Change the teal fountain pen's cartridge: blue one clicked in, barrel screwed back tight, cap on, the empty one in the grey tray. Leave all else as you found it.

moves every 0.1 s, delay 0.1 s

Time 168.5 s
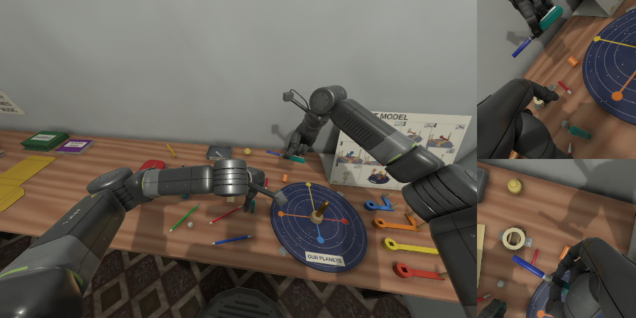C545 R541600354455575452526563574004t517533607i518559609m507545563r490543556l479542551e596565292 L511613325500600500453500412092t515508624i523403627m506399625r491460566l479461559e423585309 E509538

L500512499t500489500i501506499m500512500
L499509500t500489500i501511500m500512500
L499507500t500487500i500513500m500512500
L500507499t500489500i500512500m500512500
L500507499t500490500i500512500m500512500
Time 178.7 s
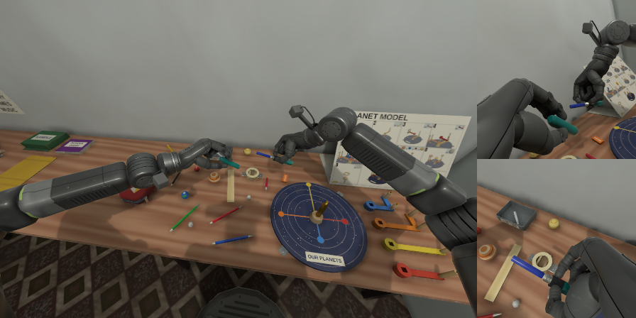C545 R531600352448582477495524597004t516533607i518559609m507545563r490543556l479542551e608575282 L489588340576563515457566439007t515465624i524442626m506443625r490457556l478458551e377568278 E509538

R491498495514493506500 L485481508505505486500
R489498495515492506500 L488483507505506486500
R488497495514492506500 L494486506505506488500
R486496496510495504500 L504495505503503492500
R485494497506497502500 L512502503
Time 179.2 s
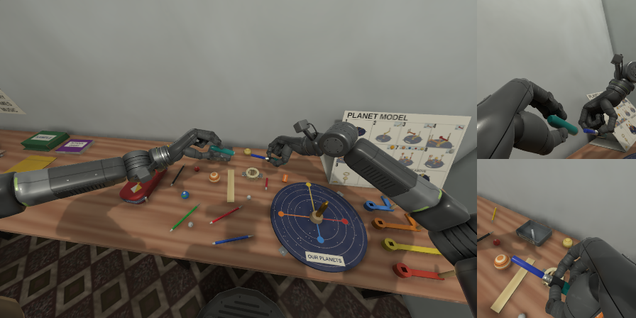C545 R525599351442581489482500598004t516533607i518559609m507545563r490543556l479542551e611582277 L484580344589544513468579448007t515465624i524442626m506443625r490457556l478458551e376558280 E509538

R486493497 L514504502500500499500
R489494497 L511503500
R495496498 L506501499
hold
hold
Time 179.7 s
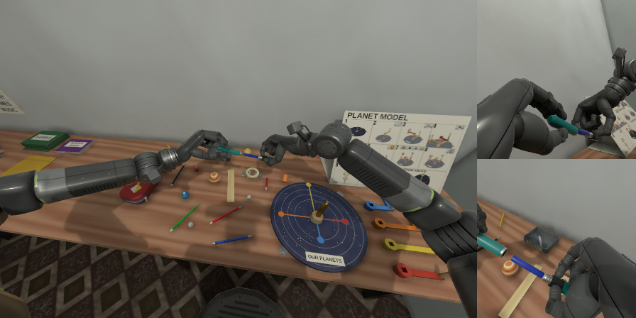C545 R520597350441581491480497598004t516533607i518559609m507545563r490543556l479542551e609582278 L489582345590542513470580448007t515465624i524442626m506443625r490457556l478458551e379561284 E509538

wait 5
Lt501489497i498508497m500502500
hold
hold
hold
hold
